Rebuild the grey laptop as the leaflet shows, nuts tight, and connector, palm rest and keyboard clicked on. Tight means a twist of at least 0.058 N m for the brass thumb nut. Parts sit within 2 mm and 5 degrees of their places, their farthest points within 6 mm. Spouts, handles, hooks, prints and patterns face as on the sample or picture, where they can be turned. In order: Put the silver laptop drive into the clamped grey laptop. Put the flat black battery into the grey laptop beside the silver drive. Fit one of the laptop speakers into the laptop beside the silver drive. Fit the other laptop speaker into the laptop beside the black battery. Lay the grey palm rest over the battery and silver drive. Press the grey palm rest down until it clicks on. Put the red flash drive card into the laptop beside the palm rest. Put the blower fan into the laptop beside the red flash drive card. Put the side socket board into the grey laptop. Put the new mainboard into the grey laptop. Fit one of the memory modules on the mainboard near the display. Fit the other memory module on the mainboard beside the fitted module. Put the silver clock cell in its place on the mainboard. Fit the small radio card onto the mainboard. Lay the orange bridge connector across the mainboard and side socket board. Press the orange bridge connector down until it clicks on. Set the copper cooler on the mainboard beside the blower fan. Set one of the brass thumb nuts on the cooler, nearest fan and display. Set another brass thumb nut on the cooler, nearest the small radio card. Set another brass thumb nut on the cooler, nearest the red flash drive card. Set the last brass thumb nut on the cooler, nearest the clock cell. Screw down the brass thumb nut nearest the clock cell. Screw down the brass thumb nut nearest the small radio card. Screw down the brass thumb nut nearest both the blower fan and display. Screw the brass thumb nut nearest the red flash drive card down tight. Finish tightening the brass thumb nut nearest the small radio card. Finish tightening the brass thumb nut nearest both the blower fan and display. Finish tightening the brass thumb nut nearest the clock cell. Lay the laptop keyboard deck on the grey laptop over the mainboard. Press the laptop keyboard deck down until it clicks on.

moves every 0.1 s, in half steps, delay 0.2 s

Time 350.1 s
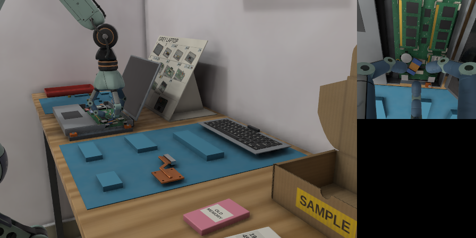C516 R445575523501600500600499501037t500473633i523513633m477513633e385449515

R506502497502470485500
R506502497504468483500
R506504497505468482500
R506508497503476486500
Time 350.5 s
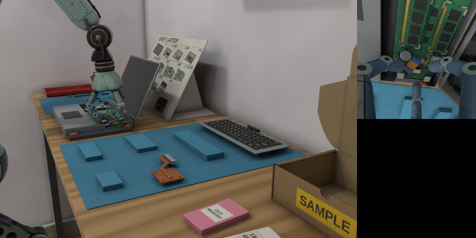C516 R446575522511599503597488521046t500469633i526516633m473516633e382447514

R503508497502484490500
R501508499502492496500
R500506500
hold
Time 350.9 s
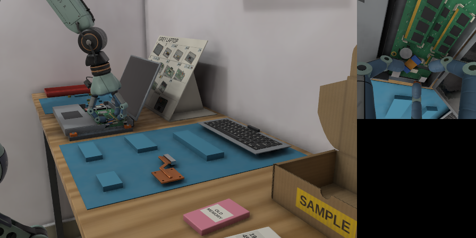C516 R447577522518598506592481533046t500469633i526516633m473516633e381447514

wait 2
R500502500
R503504500
R503506500
R500506500
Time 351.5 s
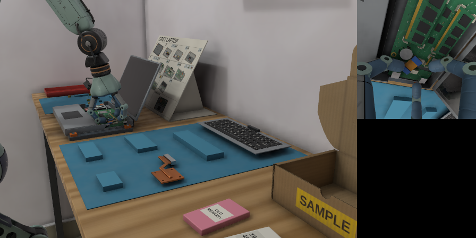C516 R447578522518598506592481533046t500469633i526516633m473516633e382448514

R500506500501500499500
hold
R500500500500500500500
R500502500
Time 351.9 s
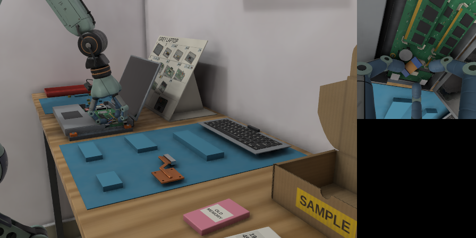C516 R448579522519598507592480533046t500469632i526516633m473516633e383448514

hold
hold
hold
Rt500499500
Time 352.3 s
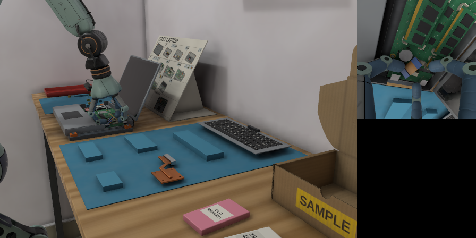C516 R448579522518598507592480533046t500469633i526516633m473516633e383448514

hold
R503502500
R504502502
R506502500
R506502500
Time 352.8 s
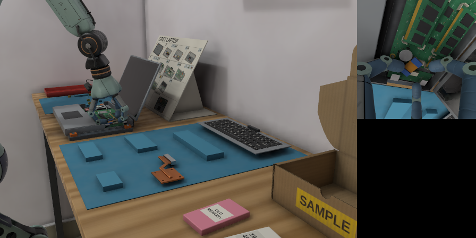C516 R448579522518598507592480533046t500469632i526516633m473516633e383448514

R507502502
R507502502
R507502502
hold
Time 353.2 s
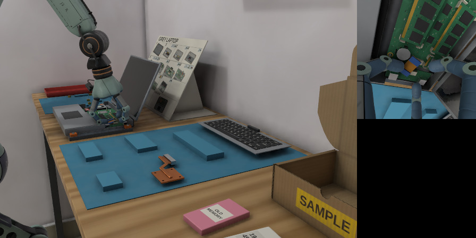C516 R449579522518598507592481533046t500469632i526516633m473516633e384449514

R504502502
R507502502t500500501
hold
hold
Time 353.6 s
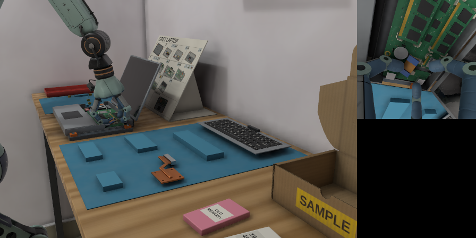C516 R450579522518598507592481533046t500468632i526516633m473516633e385449514

Rt500501500
hold
R501500501
Rt500501500
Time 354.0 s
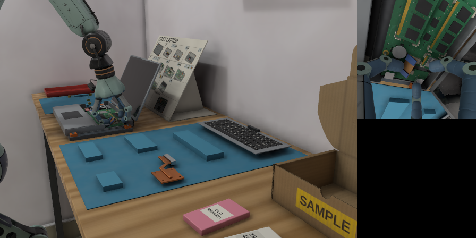C516 R450579522518598507592481533046t500468633i526516633m473516633e385449514

R500498500
R500496500
R500496500
R500496500
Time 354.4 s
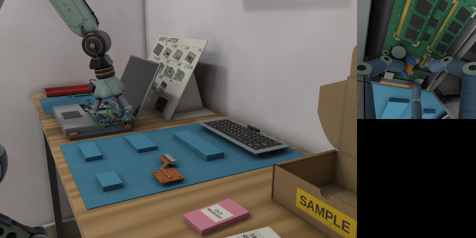C516 R450579522518598507592480533046t500469633i526516633m473516633e384449514

hold
hold
hold
hold
